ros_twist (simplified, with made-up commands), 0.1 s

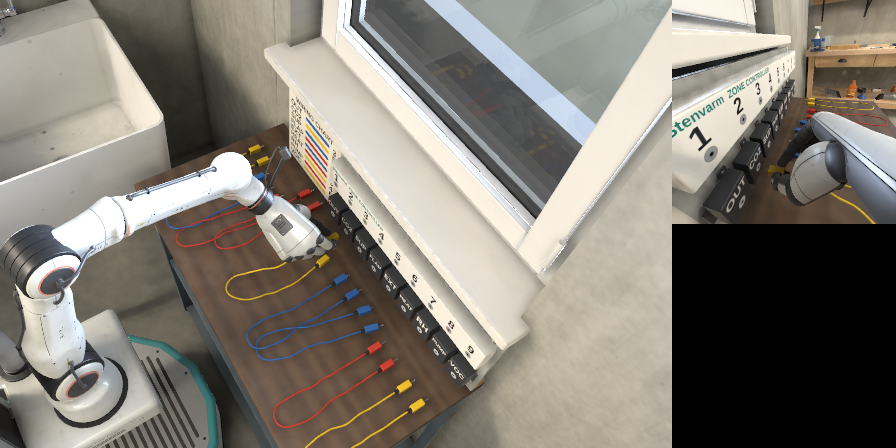R 689 -48 72, 61 -4 -79, -6 -100 0, 0, tips 24 51 175, 23 82 177, 10 64 89, -14 61 79, -31 59 72. Base. Camera 226 -631 1248, 35 43 -83, 83 -56 7

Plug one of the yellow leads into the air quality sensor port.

twist: {linear: {x: 0.002, y: -0.004, z: 0.002}, angular: {x: 0.00, y: 0.00, z: 0.00}}
gripper: {position: 0.000}
thumb: {thumb_x: -0.005, thumb_y: -0.043, thumb_z: 0.019}
index: {index_x: -0.006, index_y: 0.045, index_z: 0.015}
middle: {middle_x: 0.000, middle_y: 0.000, middle_z: 0.000}
ring: {ring_x: 0.000, ring_y: 0.000, ring_z: 0.000}
little: {little_x: 0.000, little_y: 0.000, little_z: 0.000}
cmd_vel: {linear: {x: 0.000, y: 0.000}, angular: {z: 0.00}}
